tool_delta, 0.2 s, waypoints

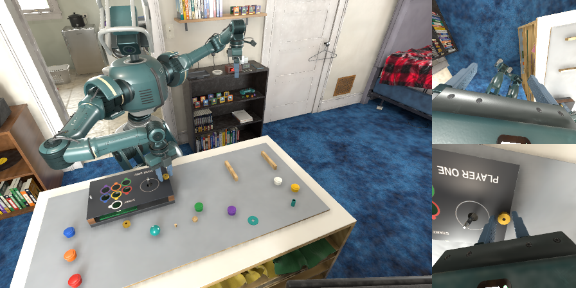R -216 636 676, 1 100 1, 74 -1 67, 34. L 96 401 1200, 0 100 0, -3 0 -100, 110. Base. Camera 1573, -1 58 81, 100 2 0

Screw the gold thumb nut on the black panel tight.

R500500499500500500466 L500500500500500501500 B501500500
